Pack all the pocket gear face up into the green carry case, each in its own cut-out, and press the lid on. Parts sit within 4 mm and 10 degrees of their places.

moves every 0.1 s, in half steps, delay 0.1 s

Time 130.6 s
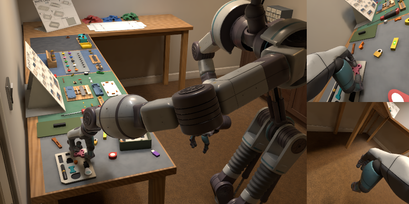C527 R576789671500600500430500572060t521518653i530598655m506598654e576651726 L429702533500600500584500446019t524469633i525415635m508444579e527601446

Lt500502500i500499500
Lt500504501i499497500
Lt500505500i499496500
Lt500503500i499496500
hold
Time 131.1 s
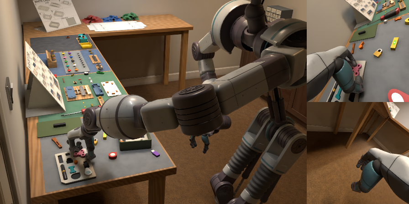C527 R576789671500600500430500572060t521518653i530598655m506598654e576651726 L429702533500600500584500446026t524474633i525411635m508444579e527601446

Lt500499500i500498500
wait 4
Li500501500
hold
hold
Li500501500
hold
L499500498
L497500500
L496500501
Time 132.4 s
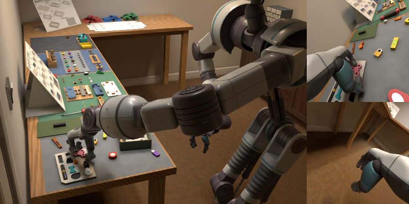C527 R576789671500600500430500572060t521518653i530598655m506598654e576651726 L429702532500600500584500446025t524473633i525411635m508444579e527601446

L495500504m500501505
L494500505m500502509
L495500504
L497500502
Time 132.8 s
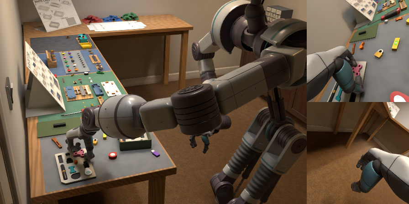C527 R576789671500600500430500572060t521518653i530598655m506598654e576651726 L428702533500600500584500446023t524472633i525411635m508446587e526602447

L502500499m500500502
L506500495
L510500493m500500502
Lm500500503
